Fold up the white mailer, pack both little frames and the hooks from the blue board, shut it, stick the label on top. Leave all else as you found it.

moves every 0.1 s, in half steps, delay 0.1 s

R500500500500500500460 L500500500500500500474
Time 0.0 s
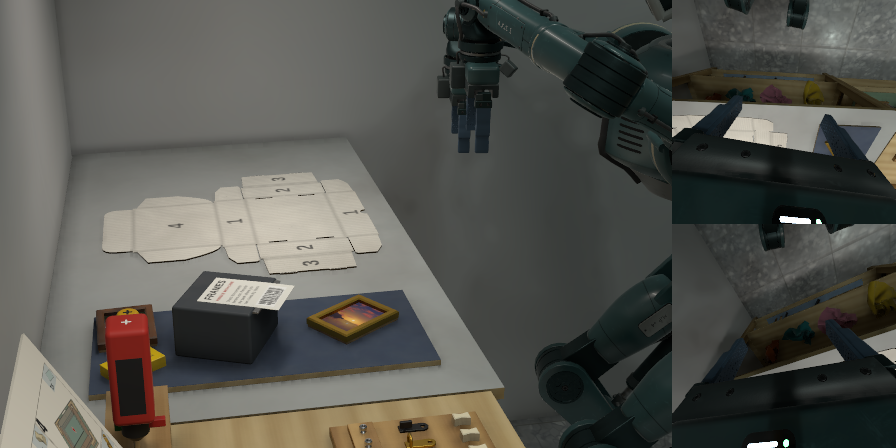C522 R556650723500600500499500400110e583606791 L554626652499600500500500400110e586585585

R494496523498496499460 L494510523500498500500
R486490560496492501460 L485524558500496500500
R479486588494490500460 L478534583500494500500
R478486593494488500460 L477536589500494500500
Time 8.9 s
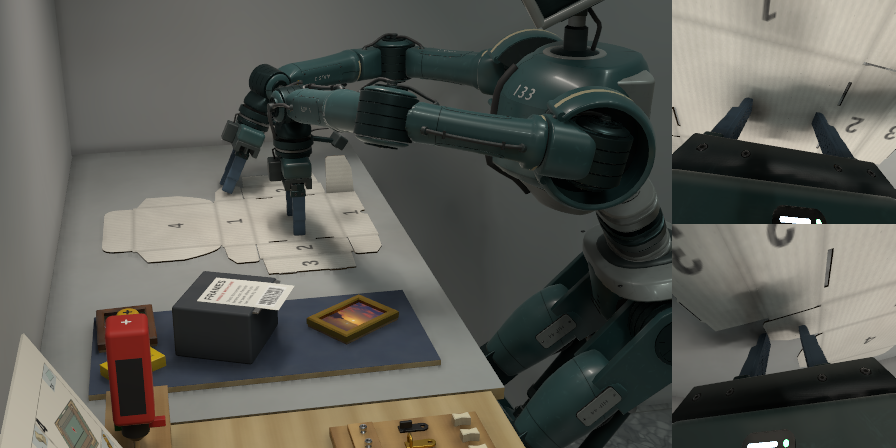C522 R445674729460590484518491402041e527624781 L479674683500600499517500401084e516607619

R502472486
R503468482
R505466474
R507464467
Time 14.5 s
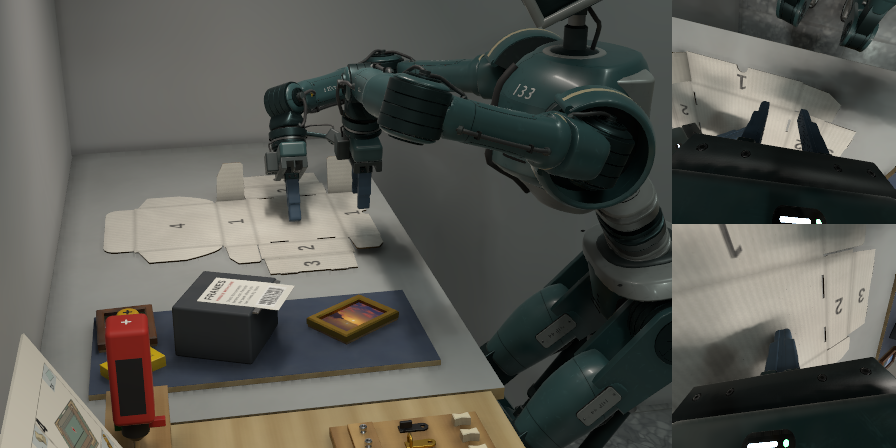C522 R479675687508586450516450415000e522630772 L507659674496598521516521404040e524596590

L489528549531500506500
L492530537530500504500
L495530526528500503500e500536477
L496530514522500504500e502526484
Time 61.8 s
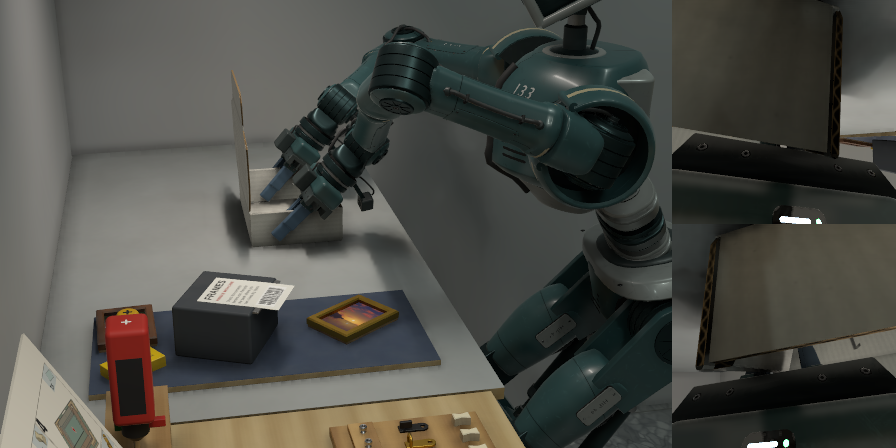C522 R463673715435575488518500402031e533620787 L471670662428569488517500401009e522590608

R495500511490500497500
R496500515488500497500
R495500517490500499500
hold
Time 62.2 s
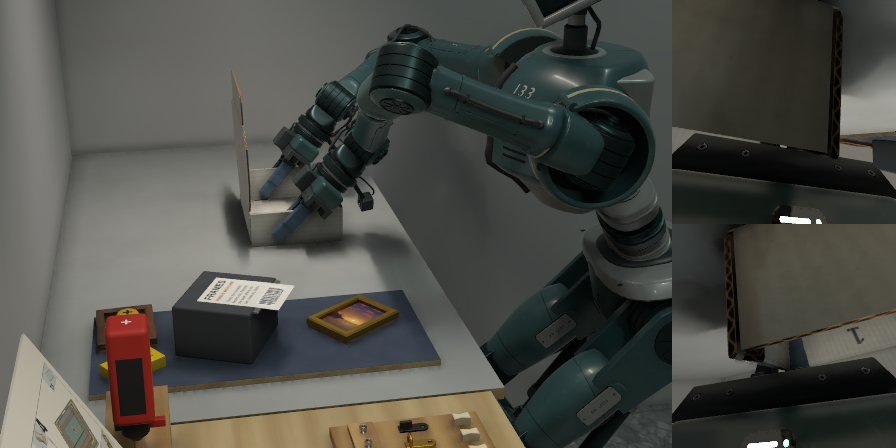C522 R463672717437576483518493402013e536621790 L471670662428569488517500401009e522590608

hold
R496502507508500502500
R497502503515500504500
R497502503514500504500
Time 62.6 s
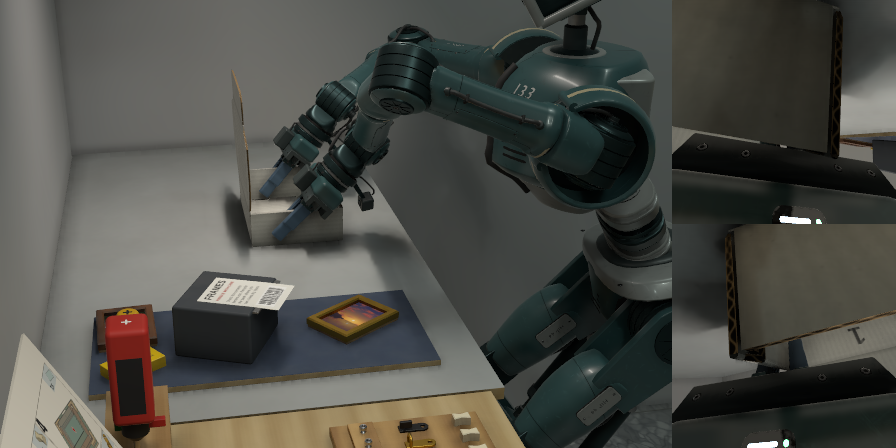C522 R463672718436576486518496402011e536621790 L471670662428569488517500401009e522590608

hold
hold
R498502501500498500504
hold
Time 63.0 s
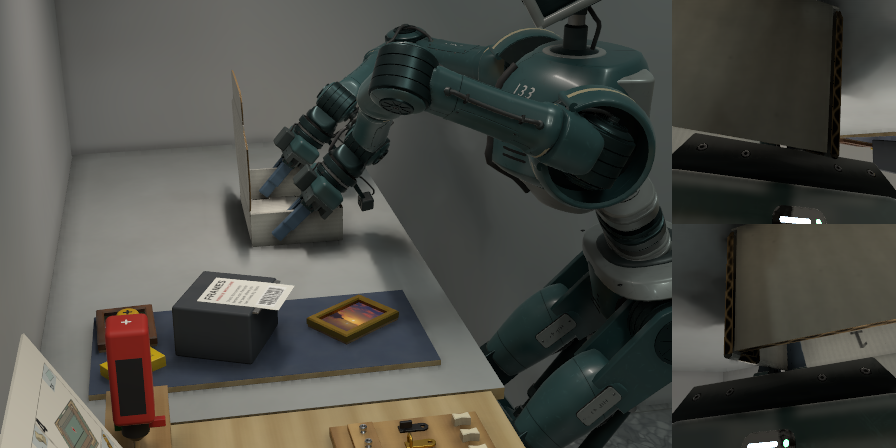C522 R463672718436576489517500401009e535620788 L471670662428569488517500401009e522590608

hold
R498502499499500502500
hold
R498500499498502506500
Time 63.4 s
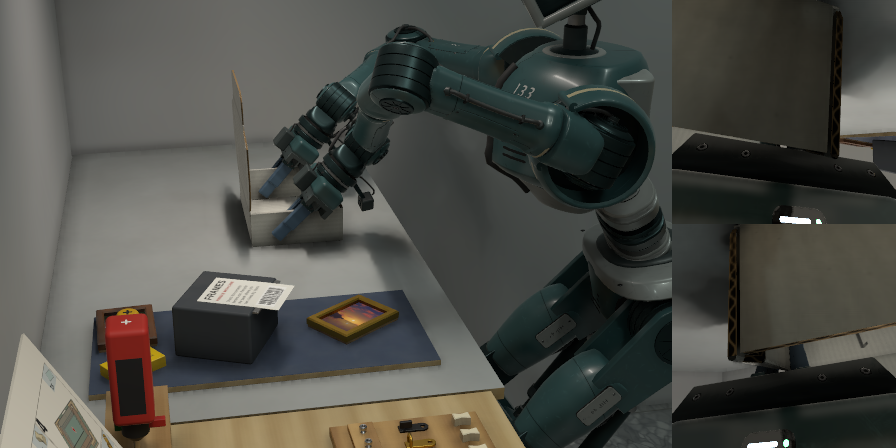C522 R463673718435575488518500402014e535621789 L471670662428569488517500401009e522590608

R497498497499502512500
R495500497498500514500
R495502497497500512500
R495504497498500508500
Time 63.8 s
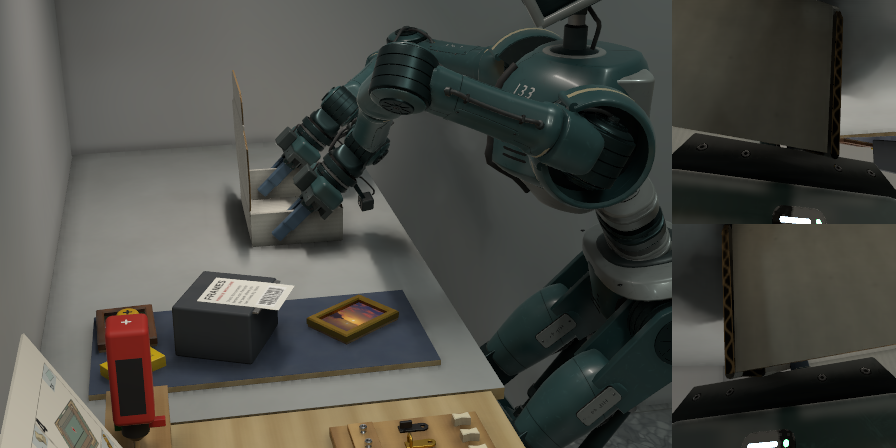C522 R462671718430570488517500401014e535622789 L471670662428569488516500401009e522590608

R497506497
R498508499499500502486
R498508499
hold
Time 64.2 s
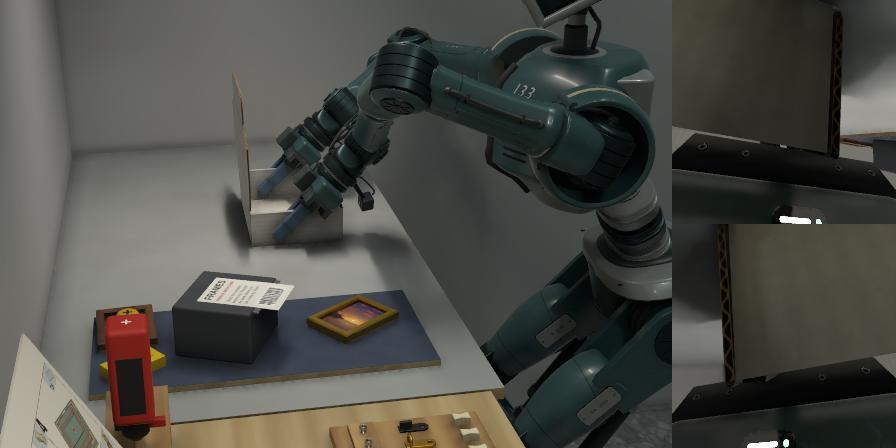C522 R462671718428568487517500402011e536622790 L471670662428569488516500401009e522590608

hold
R498510499
R498518499
R498526499e499506498
Re499506498
hold
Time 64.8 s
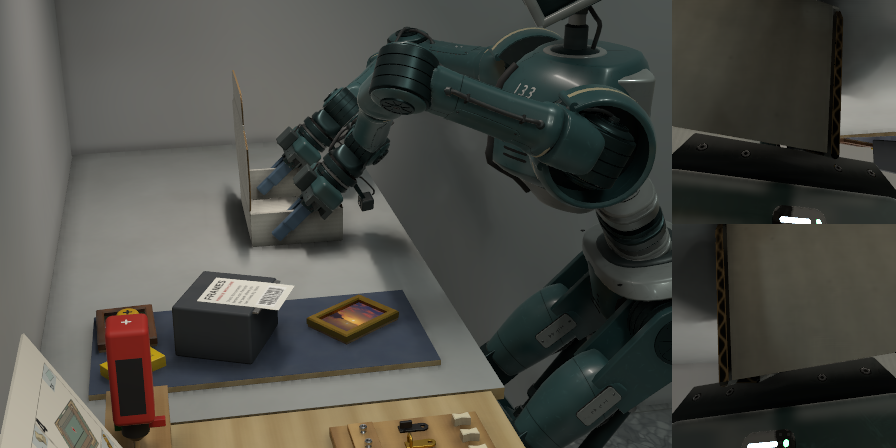C522 R462671718428568488517500401009e536622789 L471670662428569488516500401009e522590608

hold
hold
R498528499500498500513
hold
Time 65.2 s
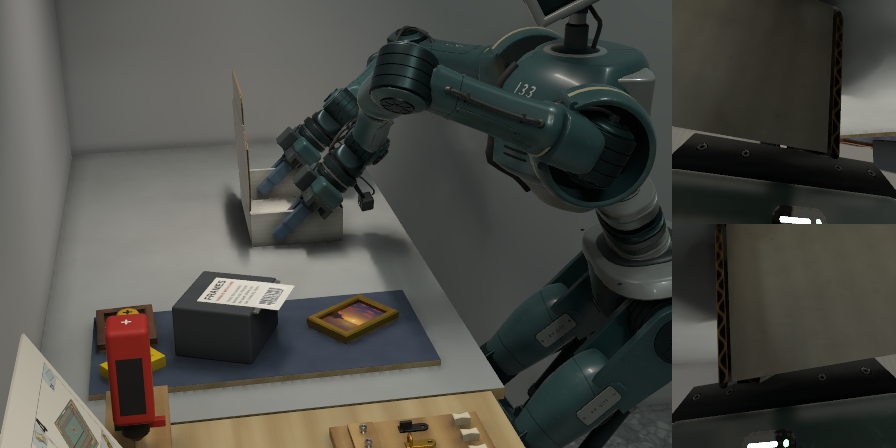C522 R462671718428568488516500401009e536622789 L471670662428569488516500401009e522590608

hold
hold
hold
R496522501
R496522501503500505500 L501512496499502502517
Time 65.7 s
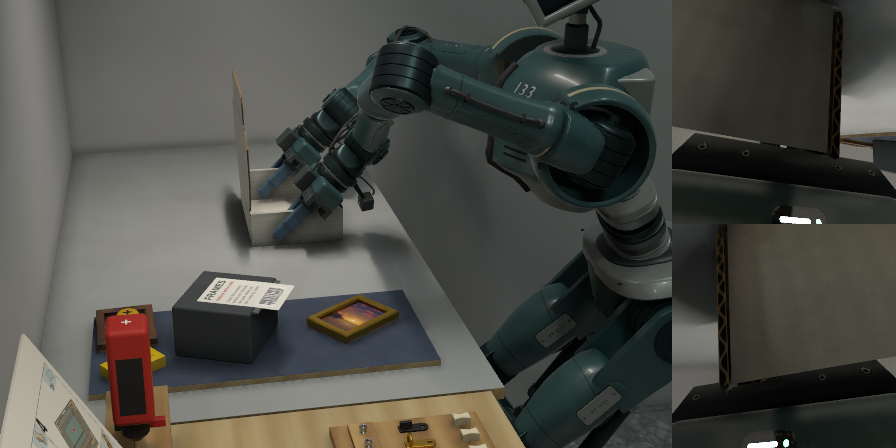C522 R462672717429569488517500401022e535621789 L471670662428569488516500401009e522590608

R494524507514500508500
R495526511525500509504
R496526509519500507500
R495526505
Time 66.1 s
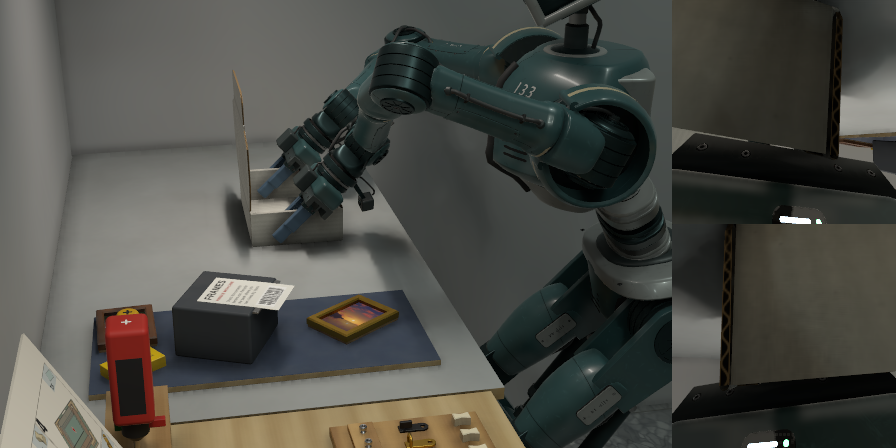C522 R462672718428569495517512402026e533621787 L471670662428569488516501401026e522590608

hold
R495526503
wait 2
R503484505 L516464500
R513442505 L533418500499502502540e534442482
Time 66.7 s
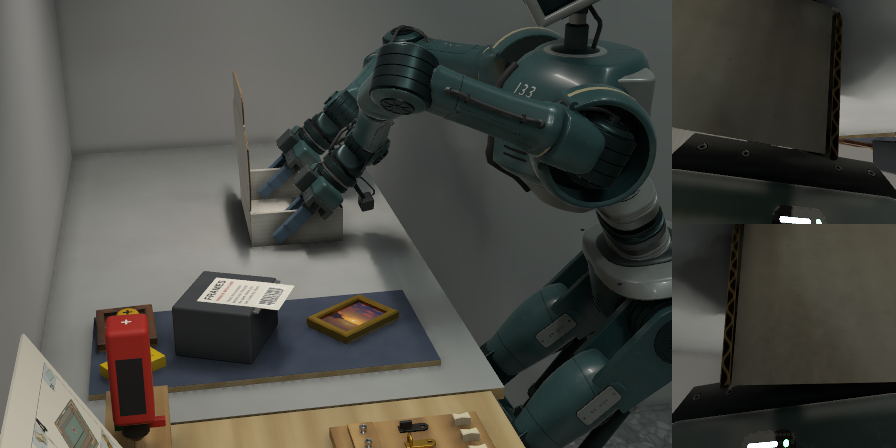C522 R462672719428569496517513402026e533621787 L471670662428569488516501401026e522590608

R531406506 L547398494502500501540e544430474
R548404515499500502500 L557412478502494494540
R539424531501502488500 L550450443506486485540
R528444551501502471500 L542482410510480478540
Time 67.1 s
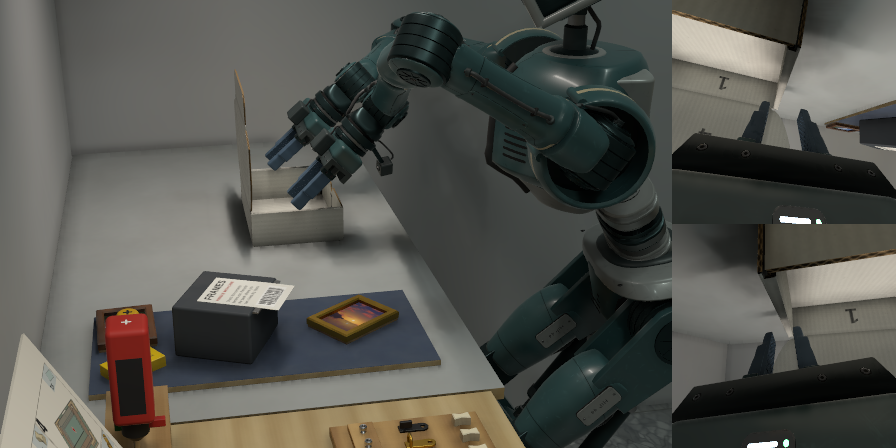C522 R468656721427568496517513402026e538615791 L481652660430570488518501402044e530578602

R519460563500502459500 L538500394513476474540e545504398
R512466571500504452500 L539502392513474474535e553508400
R511468575501504451500 L539502392513474474500e559518400
R511470575500504452500e503476497 L539502390511476472500e563526403
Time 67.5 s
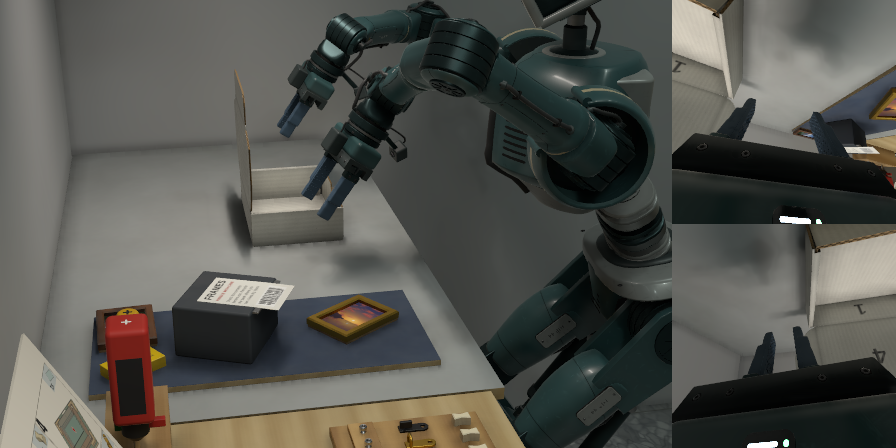C522 R473646734449586498518508402026e544609795 L490650639446582485534505406080e540577580

R511470575500504452500 L539502390511476472500e567532408
R510472571500502454500 L539502390511474474500e571538417
R507484543499502471500 L539502390511474474500e573544426
R502494515501500490500 L539500392513476472500e570558431
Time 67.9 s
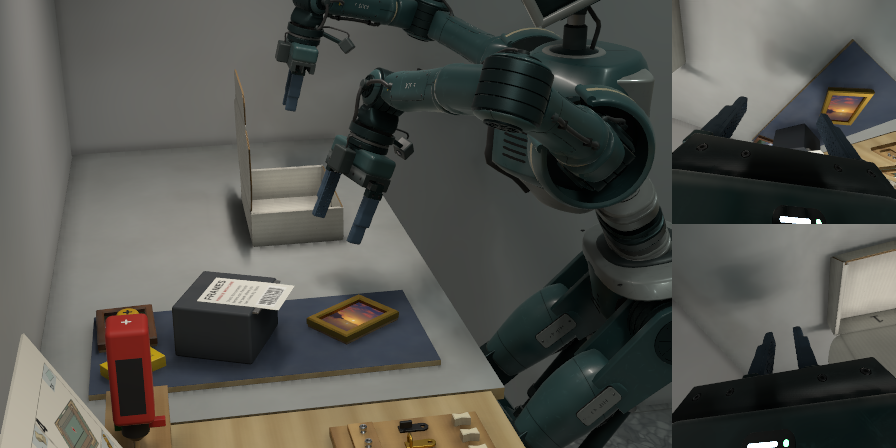C522 R475639750482598497517501401026e544605794 L498650615466593485552505415097e554584560

L535500398511476474500e561562441
L533502407510478478500
R498504499 L520500439506486485500
L510500470502494492500
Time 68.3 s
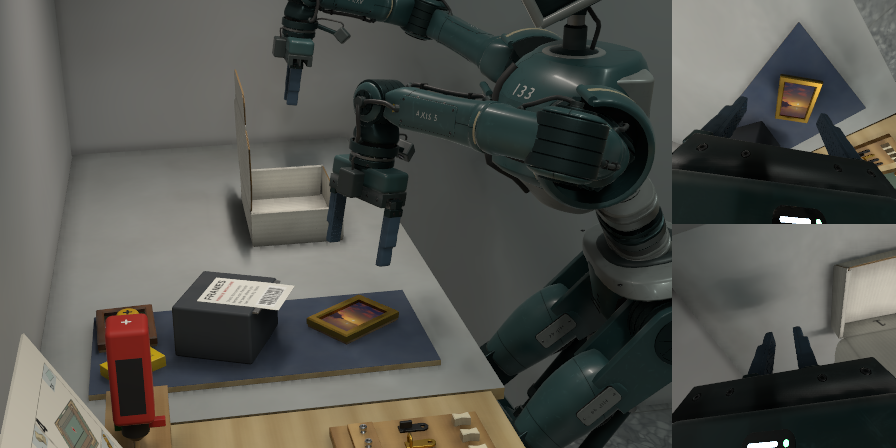C522 R476638752486599497517500401026e543604793 L506650594486599490566502425097e568597547

L503500490
L501500496498498499500
hold
hold
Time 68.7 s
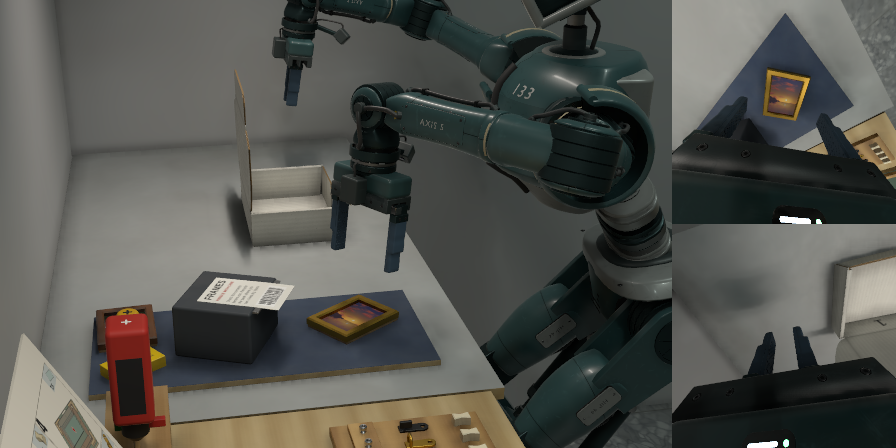C522 R476639752486599498517500401026e543604793 L508650589490599491568500427097e571599546

hold
L489534487500498500500
L477566475500496500500e491532494
L478582474500496500500
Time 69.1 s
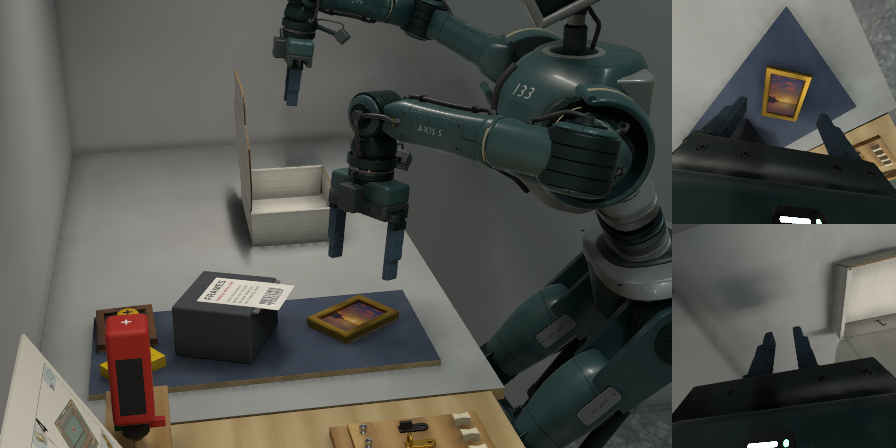C522 R476639752486599498517500401026e543604793 L506655588490599490569500428097e570600546

L486582482500496500500
L494566492
L497548497e495526497
L500524500
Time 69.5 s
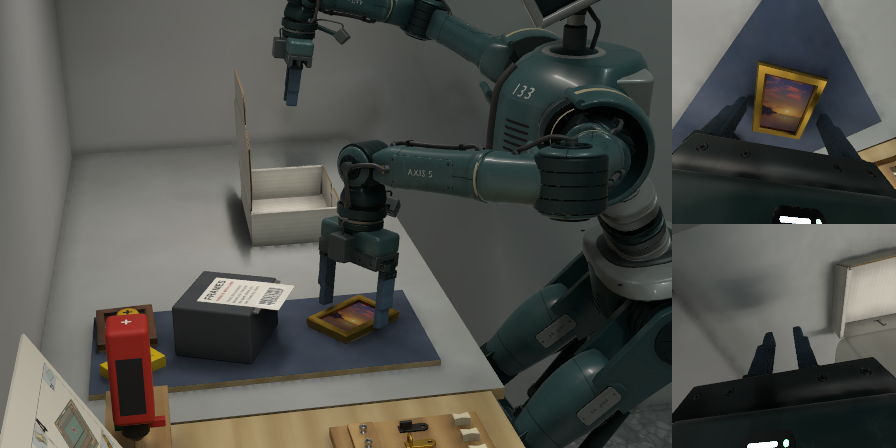C522 R476639752486599498517500401026e543604793 L503670584490599490571500429097e568606545

hold
hold
L500500500500500500477
hold
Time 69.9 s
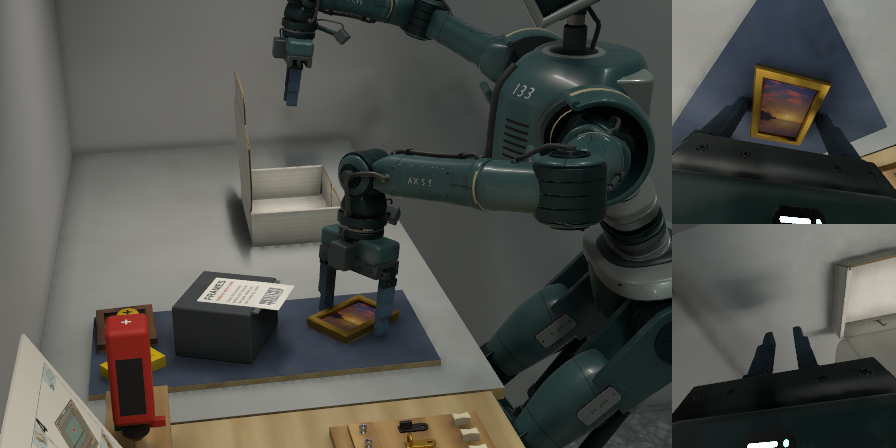C522 R476639752486599498517500401026e543604793 L503672584490599490571500429097e568608545

hold
hold
hold
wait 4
L500496500
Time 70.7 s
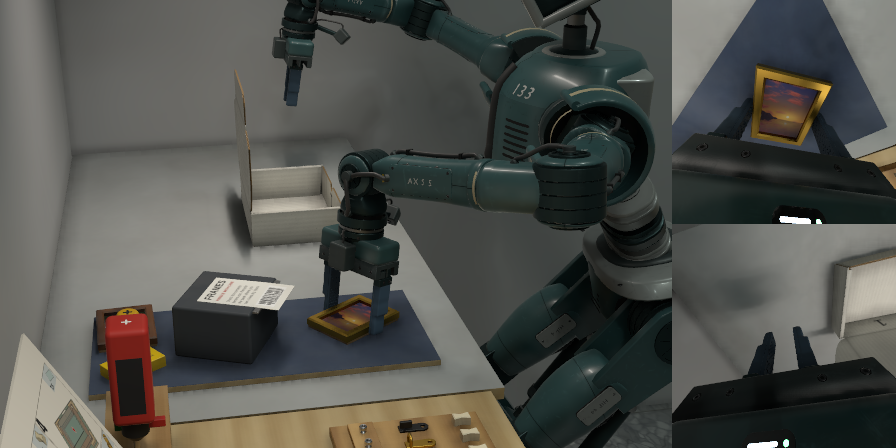C522 R476639752486599498517500401026e543604793 L503672584490599490571500429079e568608545

L500484500
L498456499
L498428499
L500412500
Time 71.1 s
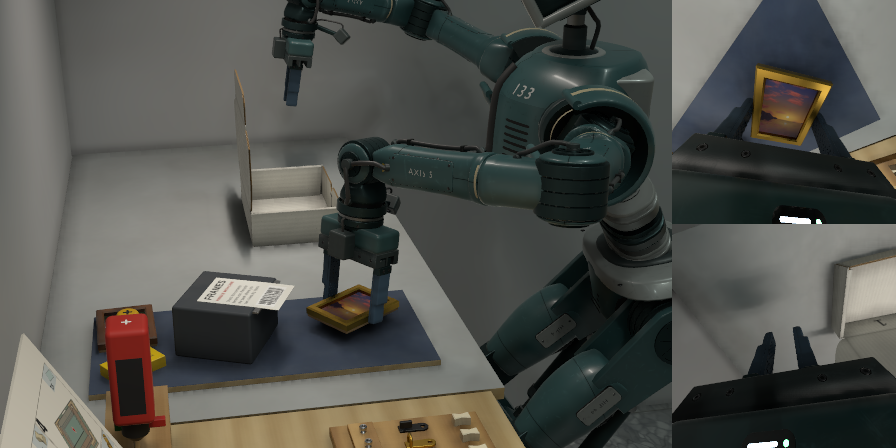C522 R476639752486599498517500401026e543604793 L503666584490599490571500429079e568608545

L500418500
L500450500
L500484500
hold
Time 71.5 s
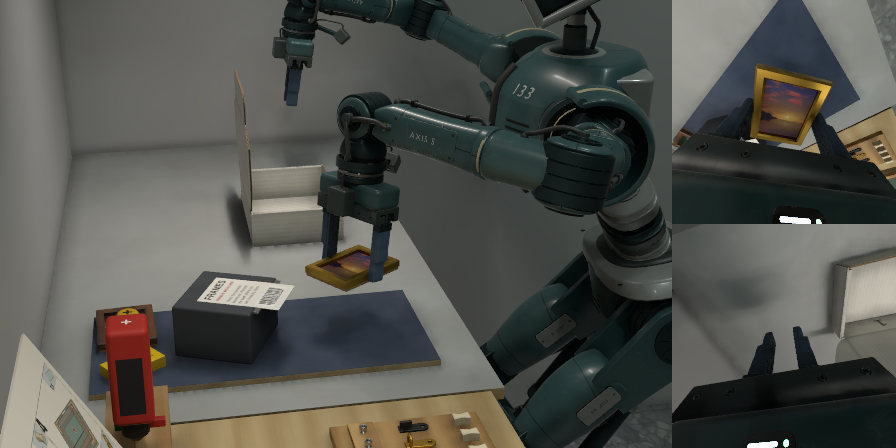C522 R476639752486599498517500401026e543604793 L503652584490599490571500429079e569604545

hold
L489500549500508500500e468474519
L477500597500516500500e437456537
L471500620500518500500e418456551
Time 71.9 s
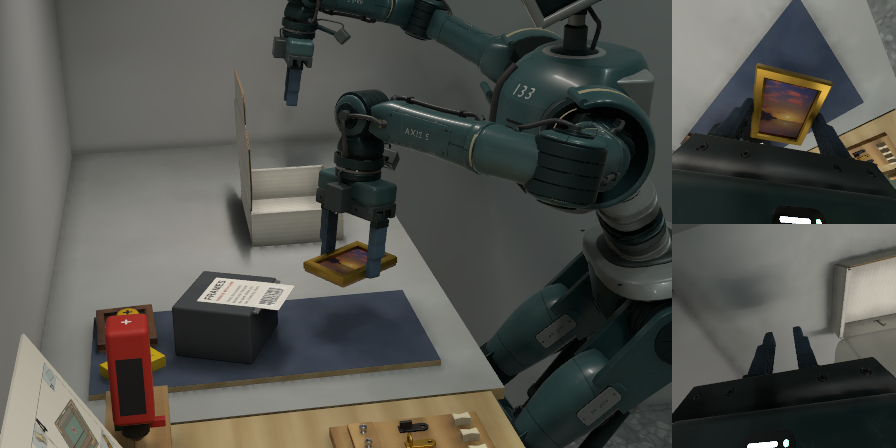C522 R476638751486599498517500401026e543604793 L502652591490599491568500427079e566602547

L473502617502518501500e421466556
L473500617502518501500e421468564
L473500617502518501500e424474571
L473500619500518500500e426478578
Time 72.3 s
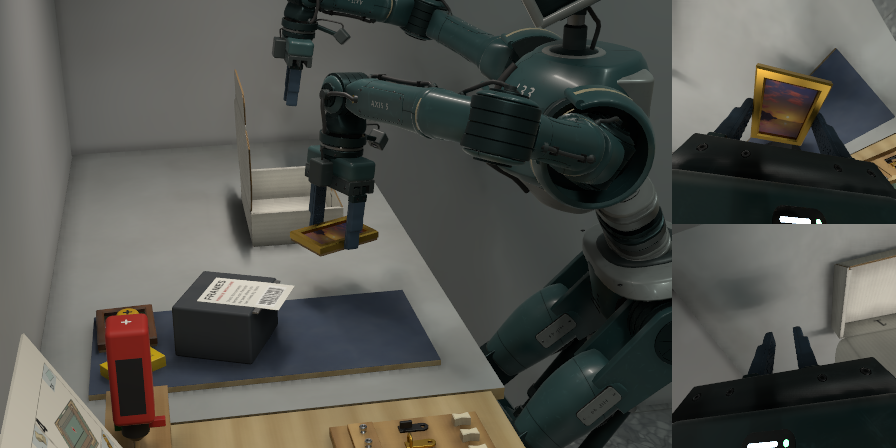C522 R476638752486599498517500401026e543604793 L496652617489599492558500418079e549593559

L472500617500518500500e431484583
L472500617502518501500e438488587
L474500615502518501500e446492589
L473498617501520502500e450496595
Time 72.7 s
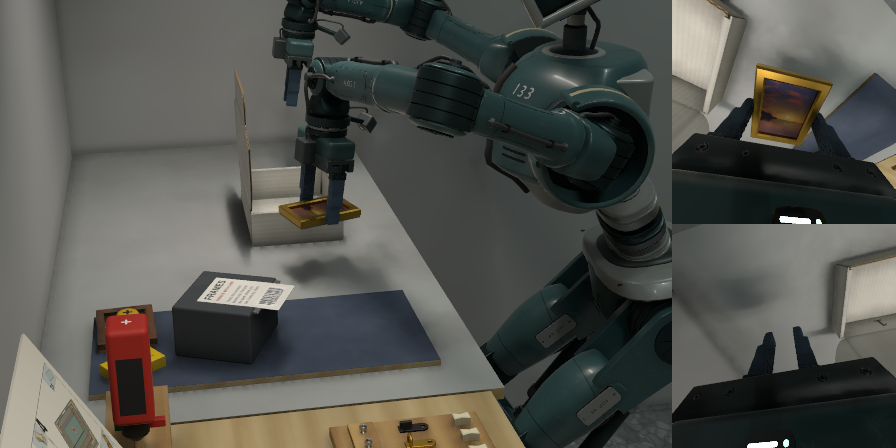C522 R476639752486599498517500401026e543604793 L490652642488599493546500411079e534589578

L472500615502520501500e456502598
L472500615502518501500
L472500617500518500500
L472500617499518502500
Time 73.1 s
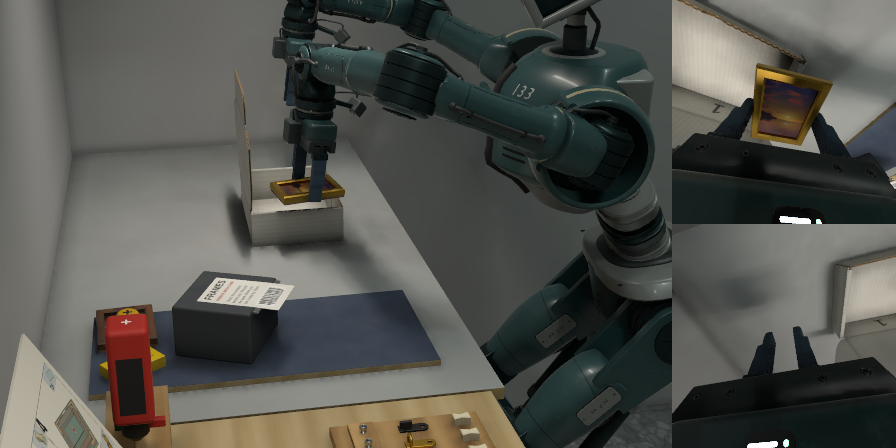C522 R476639752486599498517500401026e543604793 L484652667487599495533500406079e524590600

L472500615501518502500e483520611
L471506612501518502500e493522612
L473522603502518501500e499532607
L479560565e496544569
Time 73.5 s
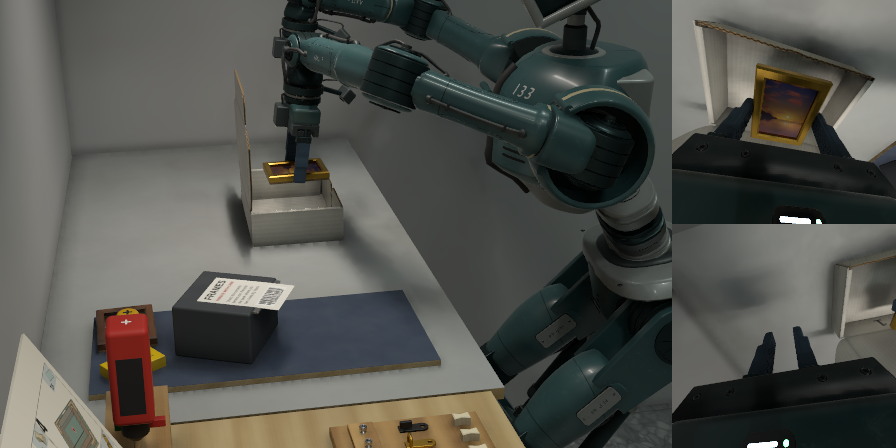C522 R476638752486599498517500401026e543604793 L478653693487599497520500402079e520594625

L485594525499504502500e492550529
L489592501
L496570499
L499536498
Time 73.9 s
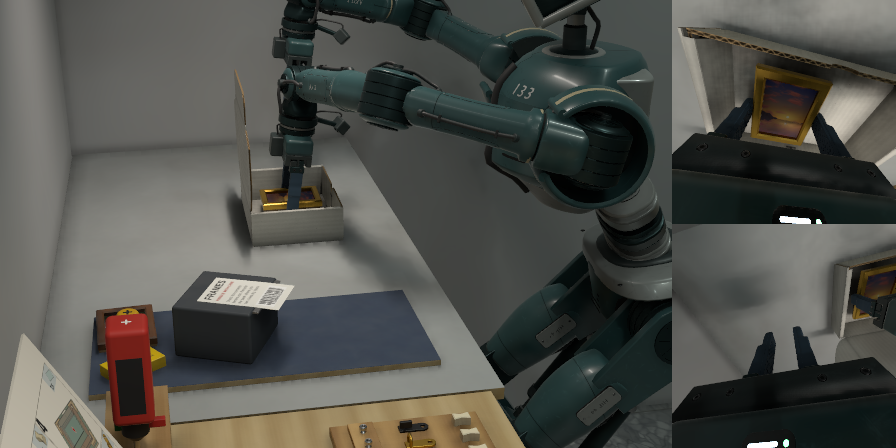C522 R476639752486599498517500401026e543604793 L476671698486599497517500401079e519604635

L501512498
hold
hold
L500502500500500500511
hold
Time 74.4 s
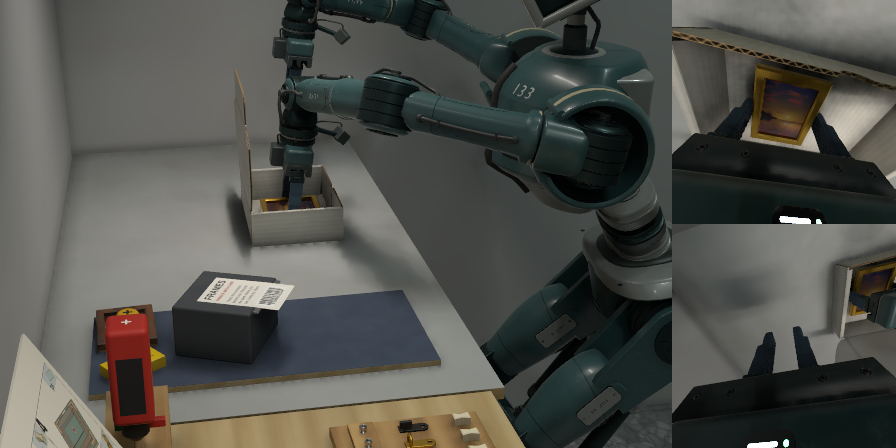C522 R476639752486599498517500401026e543604793 L476673698486599498516500401079e518607635

hold
hold
L501494498
L502456499
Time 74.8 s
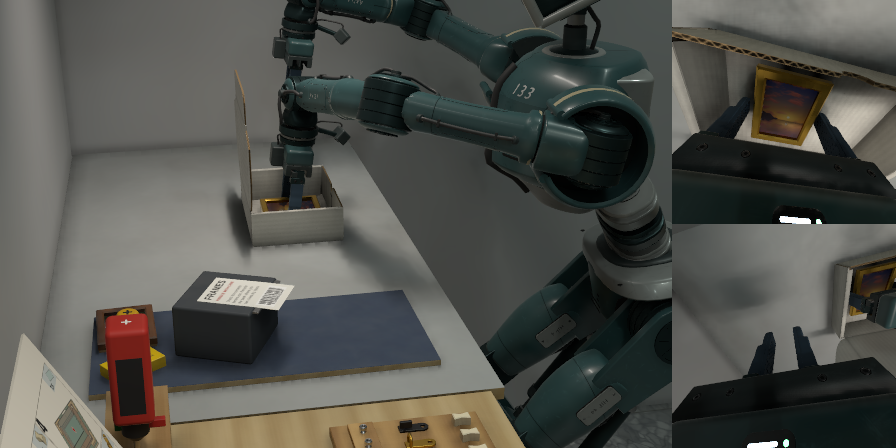C522 R476639752486599498517500401026e543604793 L476674698486599497516500401090e518607635

L504416501
L508394502e513446497
L510400494500502500507e515446491
L522424464500508500500e508450453
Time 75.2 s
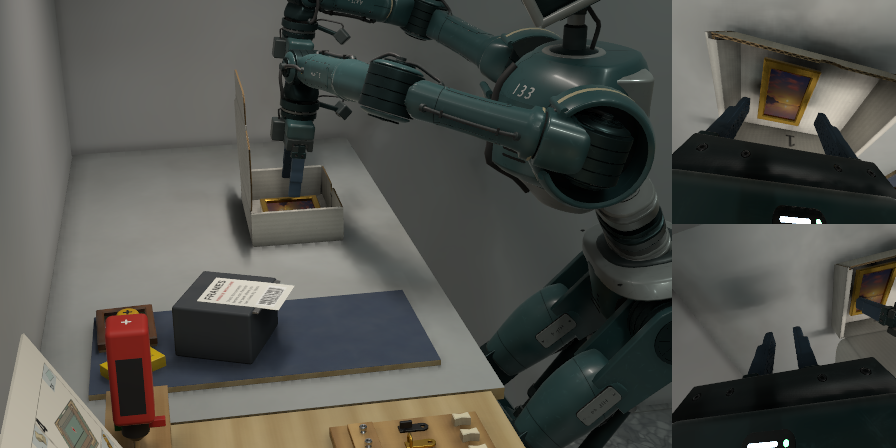C522 R476639752486599498517500401026e543604793 L477659698486599498516500401091e520600634

L534454432500516500500e504458414
L541476414500522500500
L545492408501524498500
L546498404501524498500
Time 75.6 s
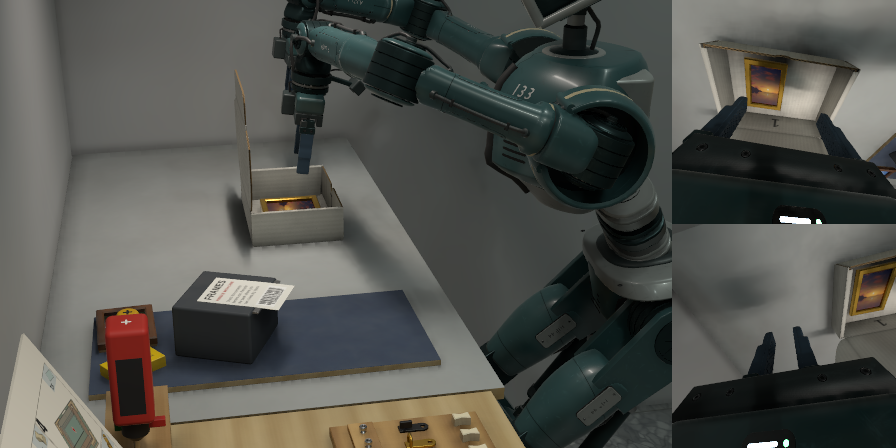C522 R476639752486599498517500401026e543604793 L483647686485599499506500400098e521590618

L544498402500524500500e523492388
L546498403500524500500e532494395
L542500410499522498500
L527502445499514498500
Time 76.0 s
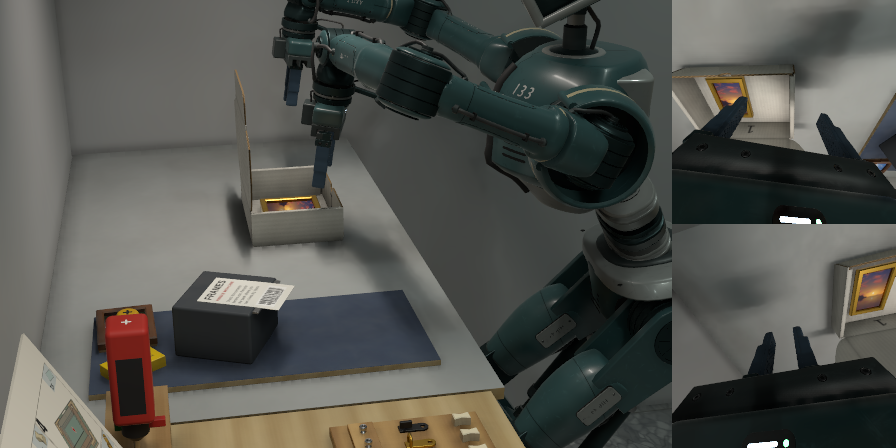C522 R476639752486599498517500401026e543604793 L493646666485599502488501401098e526589594

hold
hold
L500502500
hold
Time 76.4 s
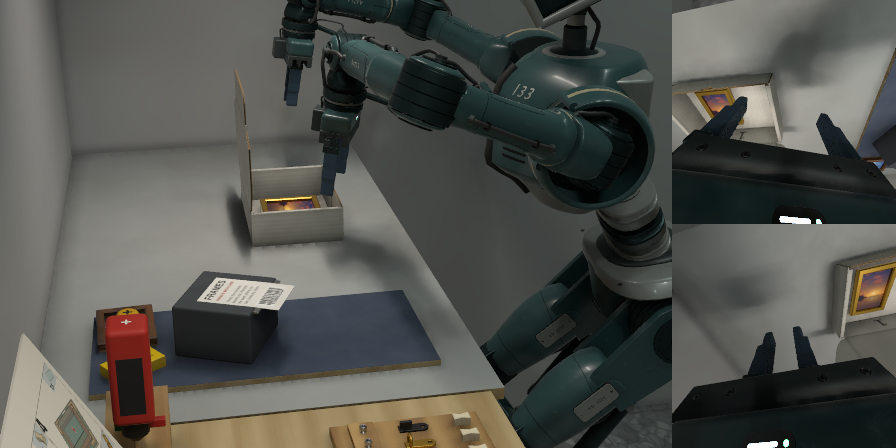C522 R476639752486599498517500401026e543604793 L496646659486599503482500402098e529590587

B498501494
B497504484
B495508473
B494511462
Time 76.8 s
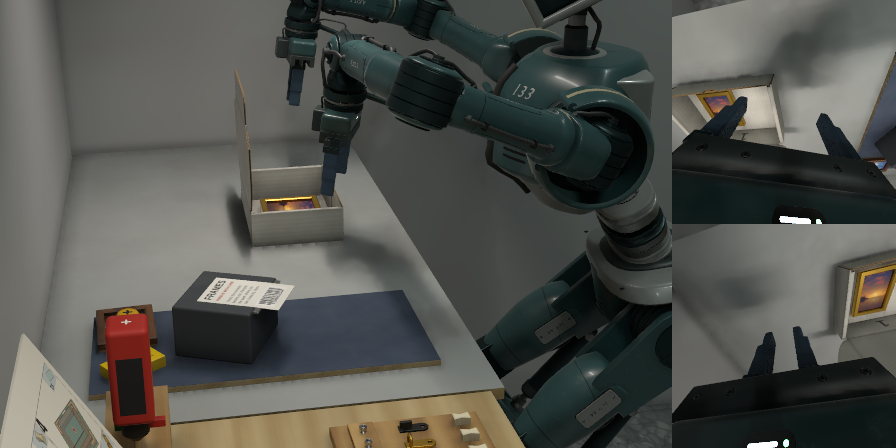C522 R478639754486599498515500401026e546604794 L497646660486599503480500402098e527590587

B492513453
B491515444
B489518435
B488520429
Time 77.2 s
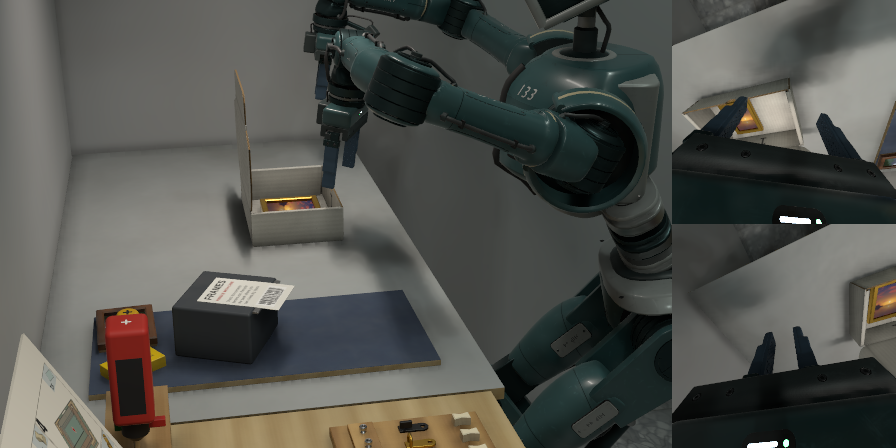C522 R493639765486599500501500400026e566604795 L499646670487599505467500406098e519590593

B488521425
B488521422
B488522421
B488522422
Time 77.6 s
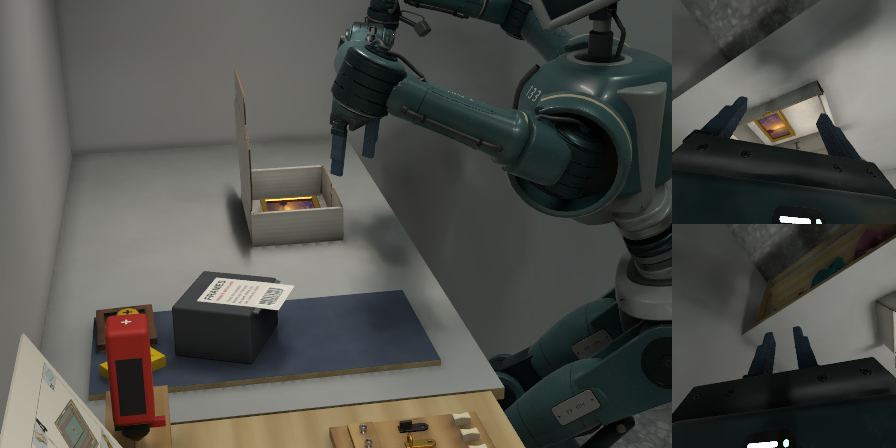C522 R521639778486599503479500402026e599604791 L505646684488599507447500415098e508590605

B488521424
B488519428
B489518433
B491517440
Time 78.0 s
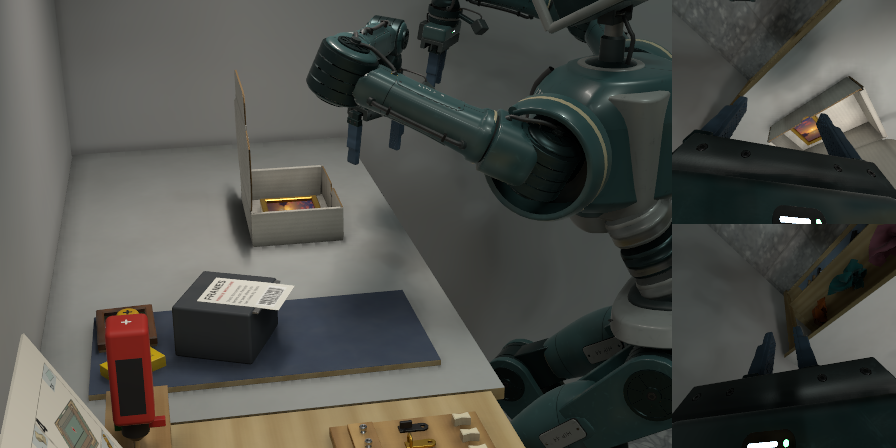C522 R552639785487599506457500410026e631604780 L515646697490599510429500430098e500590619

L498500499 B492515446
B493512456
B494509467
B496506478
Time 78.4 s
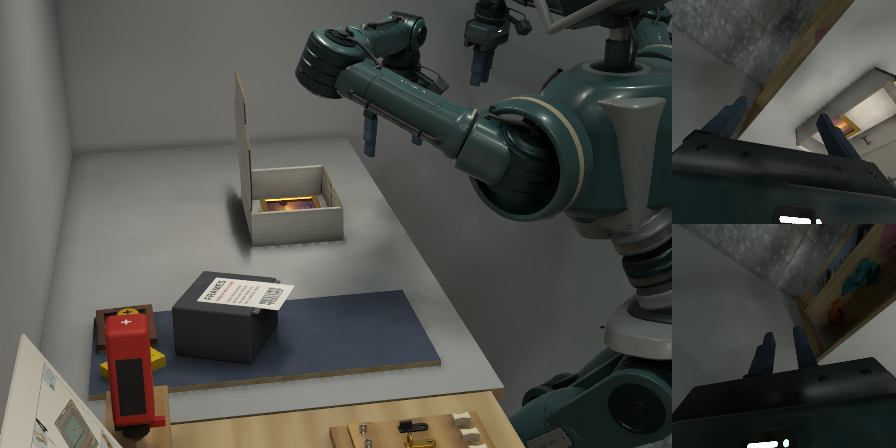C522 R575639785488599508443500418026e652604767 L524646705492599511418500443098e496590631

B498503489
hold
hold
hold
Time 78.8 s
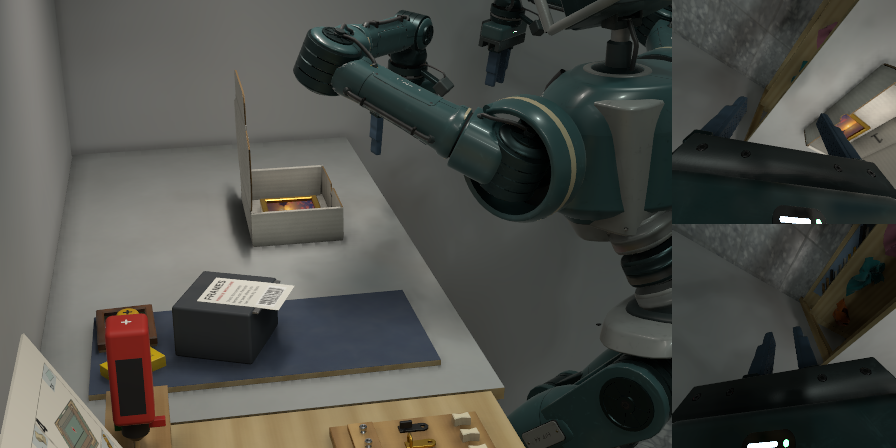C522 R580639784489599509439500420026e657604763 L526646706492599512416500446098e496590633

hold
L479502453500502500500
L460502407500506500500
L451502386500508500500
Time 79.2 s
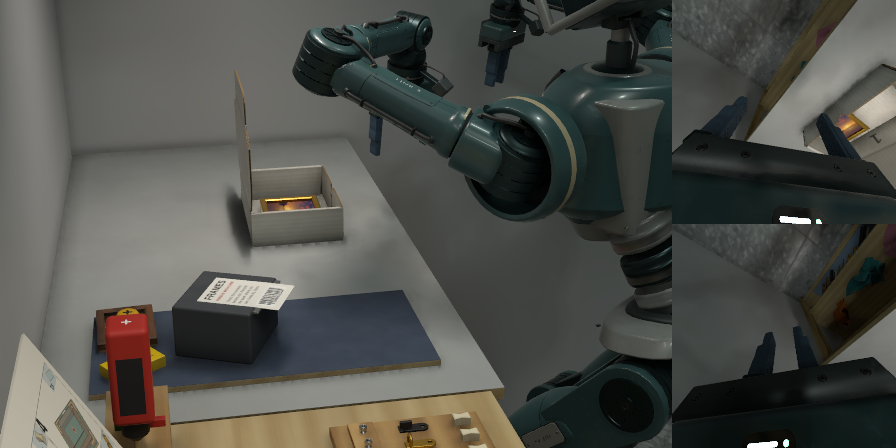C522 R580639785489599509440500420026e657604764 L525647703492599512415500447098e494590630

L453502388500508500500e479520375
L453504388500506500500e490524371
L453504388498506499500e499536371
L451504388498508501500e509544370
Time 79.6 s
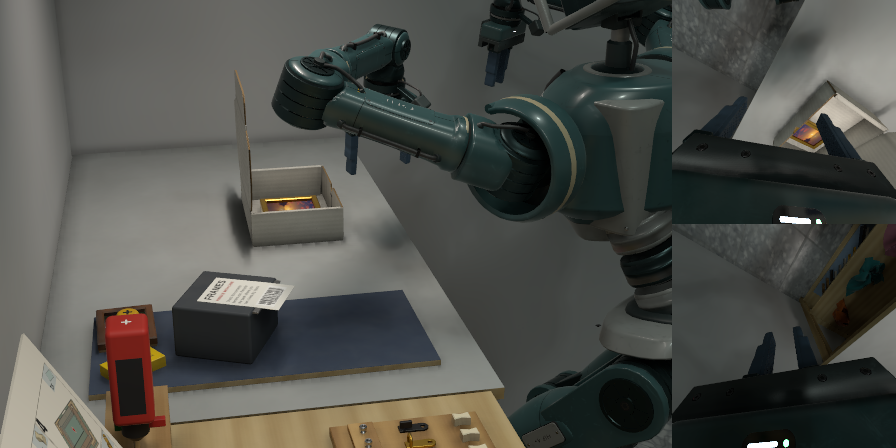C522 R580639785489599509440500420026e657604763 L514647678493599513413501451098e489595602

L451504388498508501500e521550371
L453502388500506500500e535558375
L451502388500506500500e547560384
L449504387498508501500
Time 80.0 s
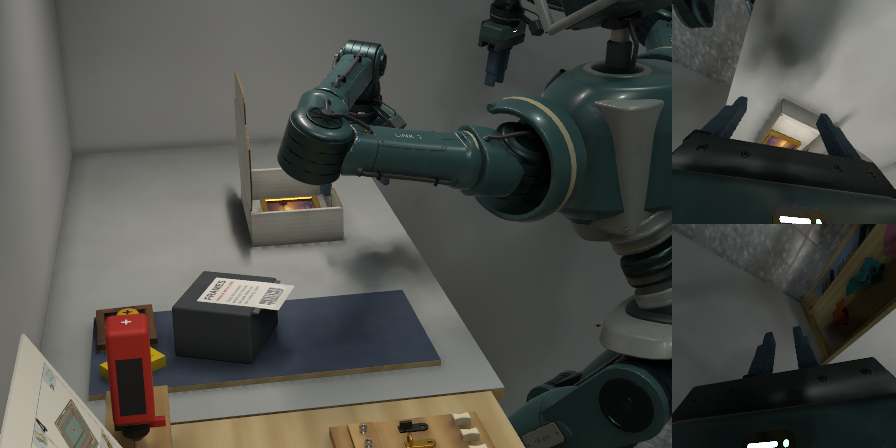C522 R580639785489599509440500420026e657604763 L504648655494599513410501456098e493606574

L446504391498508501500
L439504395498508499500
L429502399498506501500
L419502406498506501500
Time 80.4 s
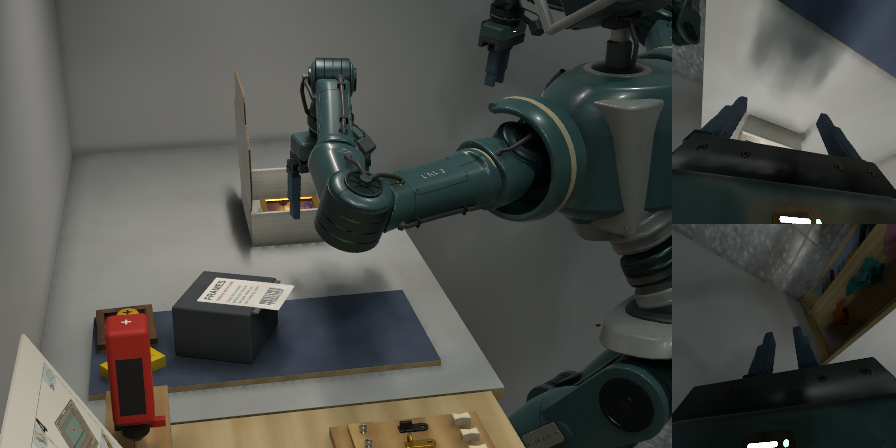C522 R580639784489599509440500420026e657604763 L492649631495599514408501461098e505620554

L411502415498508501500
L403502421498508499500e515520489
L400500424500508500500
L401500427499506502500
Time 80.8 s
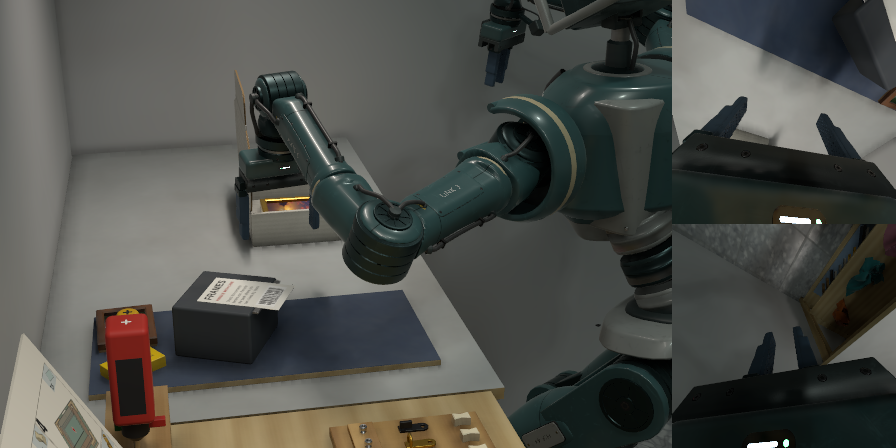C522 R580639785489599509440500420026e657604763 L474649613496599513406501466098e513626548

L401502427498506501500
L397500428498508501500
L399500428499508502500
L399502428499506504500
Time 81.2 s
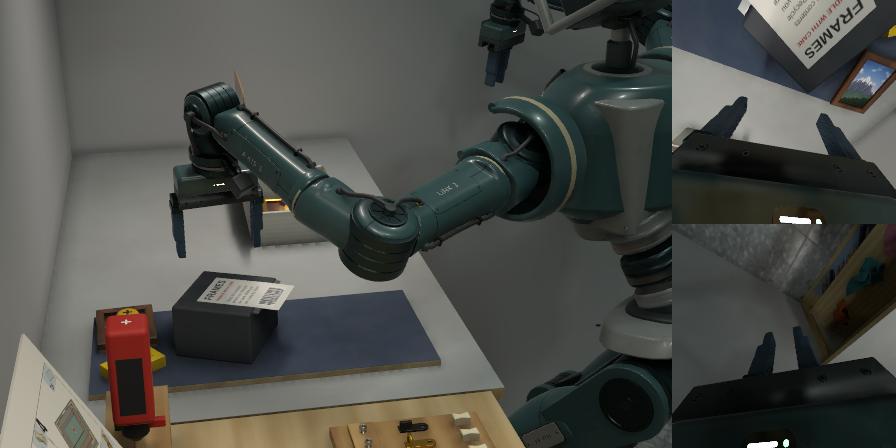C522 R580639785489599509440500420026e657604763 L453650597497599514404501471098e511624549

L399502428499506504500
L404500432498508501500
L415500438498506501500
L442500460499504502500
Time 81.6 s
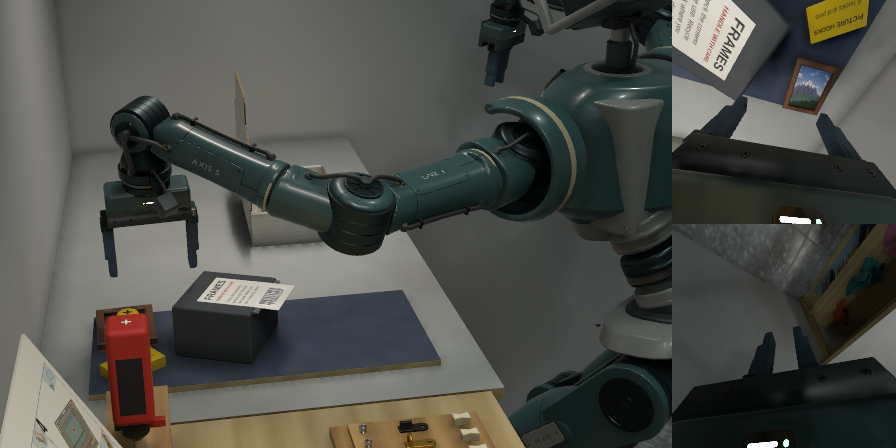C522 R580639784489599509440500420026e657604763 L432650582498599514403501476098e503618557

L470498482
L487498495
hold
L500500500498500501500
